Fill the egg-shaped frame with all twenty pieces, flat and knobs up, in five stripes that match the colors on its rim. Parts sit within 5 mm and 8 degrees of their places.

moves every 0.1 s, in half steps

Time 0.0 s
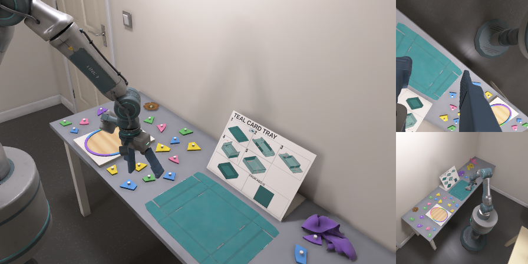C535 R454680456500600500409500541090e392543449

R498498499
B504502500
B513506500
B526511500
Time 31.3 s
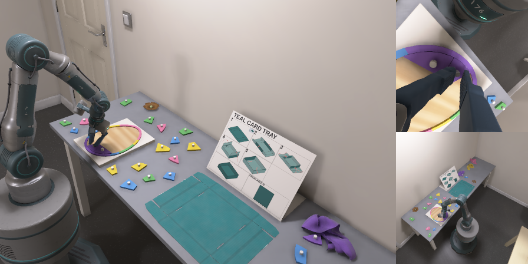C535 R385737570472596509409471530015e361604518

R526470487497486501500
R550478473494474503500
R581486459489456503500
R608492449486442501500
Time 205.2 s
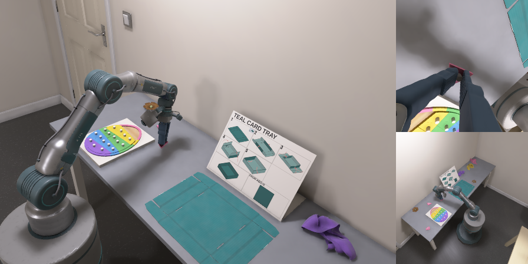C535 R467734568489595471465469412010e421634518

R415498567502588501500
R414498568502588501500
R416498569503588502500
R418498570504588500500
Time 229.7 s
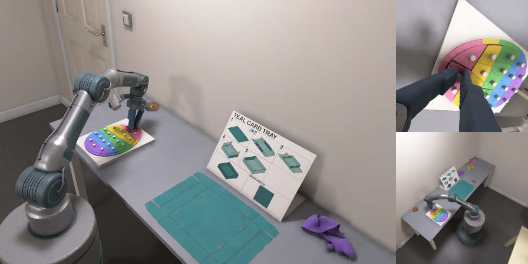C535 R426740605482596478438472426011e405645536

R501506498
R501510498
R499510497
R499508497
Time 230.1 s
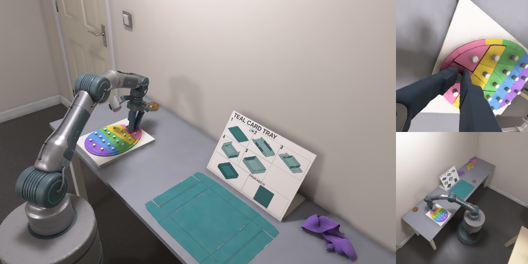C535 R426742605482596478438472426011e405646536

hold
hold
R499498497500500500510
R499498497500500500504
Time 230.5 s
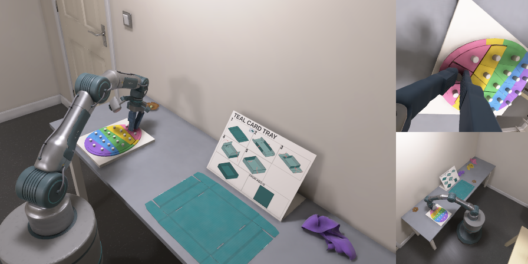C535 R426743605482596478438472426010e405646536

hold
hold
hold
hold
hold
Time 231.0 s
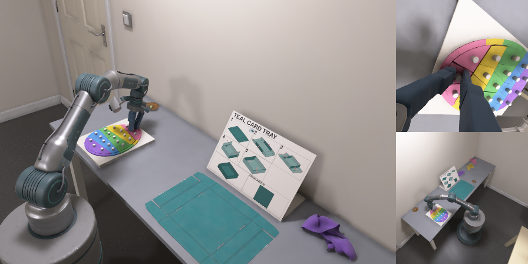C535 R426743605482596478438472427015e405646536

R498486499
R499470497
R497446494
R495424488500500500540
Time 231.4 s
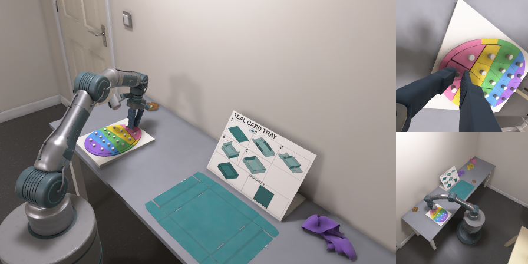C535 R426737605482596478438472427015e405643535

R492400477500500500540
R491390467500500500540
R488396461500500500540
R486410460500500500540
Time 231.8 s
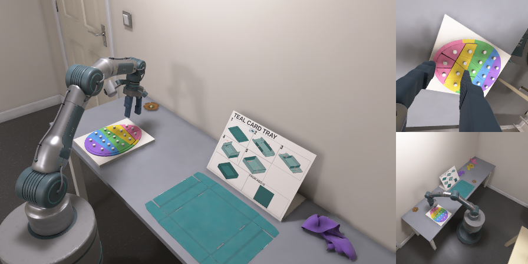C535 R424715599482596479438472426055e401632526

R488434465497500501535
R492456474
R496478486
R499490495500500500500
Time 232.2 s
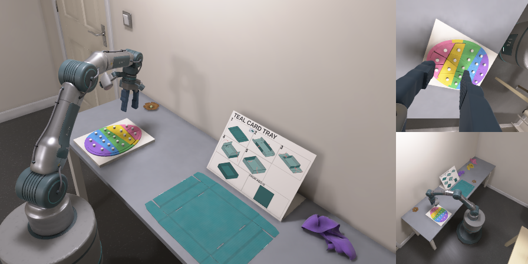C535 R422705593482596478438472427062e399626520

hold
hold
hold
hold
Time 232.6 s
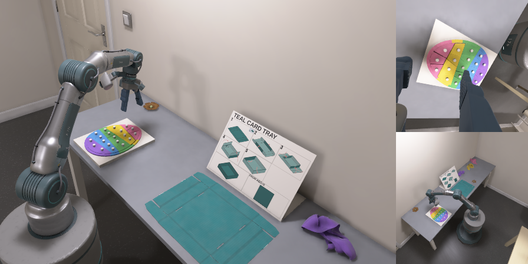C535 R422705593482596478438472427090e399626520

hold
hold
hold
hold
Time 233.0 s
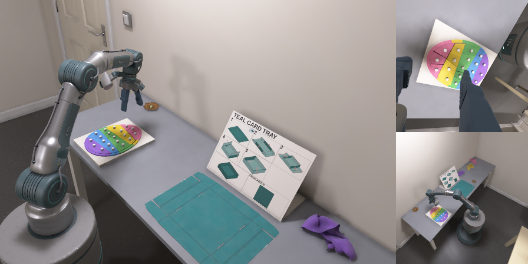C535 R422705593482596478438472427090e399626520

hold
hold
hold
hold
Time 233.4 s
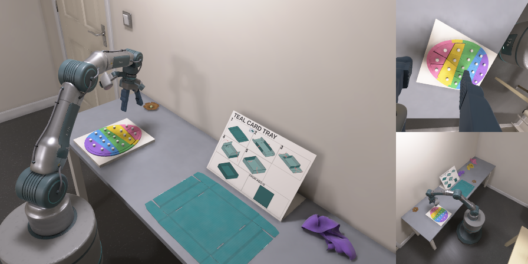C535 R422705593482596478438472427090e399626520

done
